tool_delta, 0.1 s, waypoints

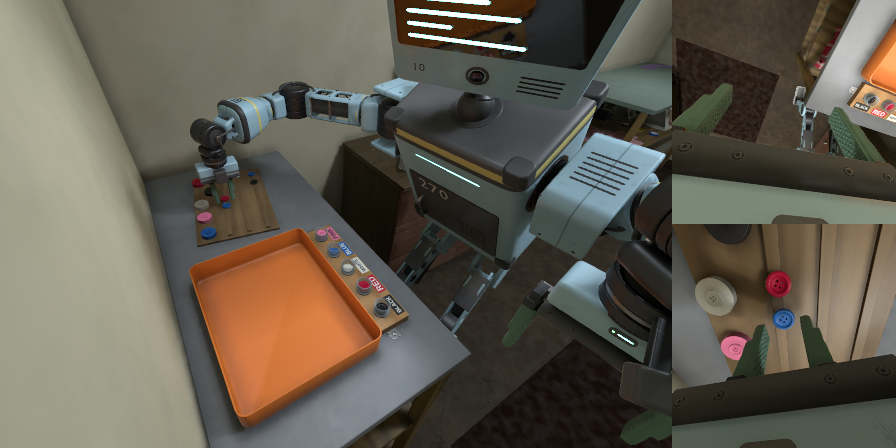R -334 576 797, 0 100 1, 87 -1 49, 37. L 253 329 144, 0 100 -1, -62 1 78, 110. Base. Camera 628, 2 65 76, 100 -3 0

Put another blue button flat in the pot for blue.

R500500517500500498500 L499501500499500500500 B500500500
